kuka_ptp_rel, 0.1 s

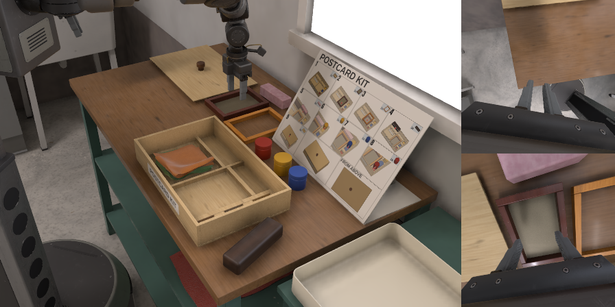R joints 86 55 -123 73 -55 8 -27, 504 -546 55, 0 0 -100, -68 -74 0, 66. L joints 97 12 -106 104 -61 -3 118, 497 15 206, 11 -24 -97, -90 -43 0, 20. Torso joints 817. Base. Camera -880 -931 842, 78 23 -59, 28 -96 0

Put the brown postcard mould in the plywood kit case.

R: PTP_REL {A1 -1.18, A2 -0.55, A3 0.07, A4 -1.10, A5 0.91, A6 0.17, A7 -0.19}
